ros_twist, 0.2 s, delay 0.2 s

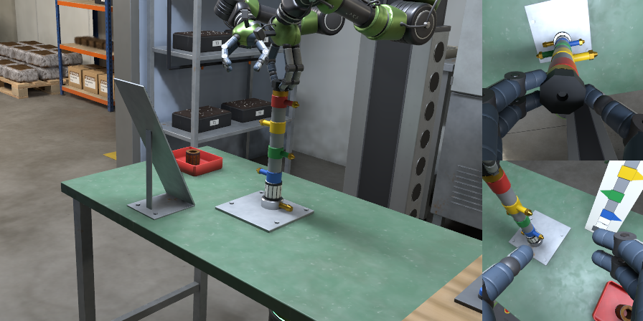R 457 -157 332, 63 44 -64, 58 -82 0, 57, tips 0 -38 146, 12 37 146, -12 36 146. L 530 35 325, 0 0 -100, -28 -96 0, 31, tips 0 25 144, 12 -23 146, -12 -24 146. Base. Camera 1545 848 563, -70 -64 -32, -69 73 5

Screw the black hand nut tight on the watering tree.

right_twist: {linear: {x: 0.000, y: 0.000, z: 0.000}, angular: {x: 0.00, y: 0.00, z: 0.00}}
right_gripper: {position: 0.058}
right_thumb: {thumb_x: 0.000, thumb_y: 0.000, thumb_z: 0.000}
right_index: {index_x: 0.000, index_y: 0.000, index_z: 0.000}
right_middle: {middle_x: 0.000, middle_y: 0.000, middle_z: 0.000}
left_twist: {linear: {x: 0.000, y: 0.000, z: -0.002}, angular: {x: 0.00, y: 0.01, z: 0.26}}
left_gripper: {position: 0.018}
left_thumb: {thumb_x: 0.000, thumb_y: 0.092, thumb_z: 0.032}
left_index: {index_x: 0.000, index_y: -0.071, index_z: 0.022}
left_middle: {middle_x: 0.000, middle_y: -0.071, middle_z: 0.022}
cmd_vel: {linear: {x: 0.000, y: 0.000}, angular: {z: 0.00}}
